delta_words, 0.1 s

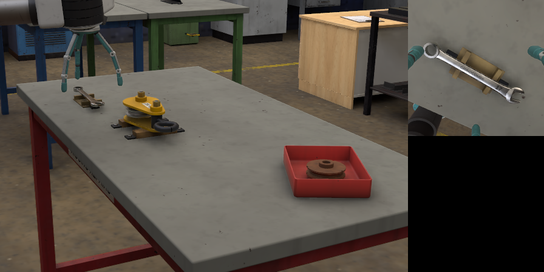R -333 455 1873, 1 100 -2, 46 -2 -89, 175, tips 0 -94 199, 81 47 199, -82 47 200. Base. Camera 516, 0 31 95, 100 -1 0

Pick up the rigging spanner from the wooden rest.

R right 0 tipaway 0t500498500i502501500m498501500 B500500500
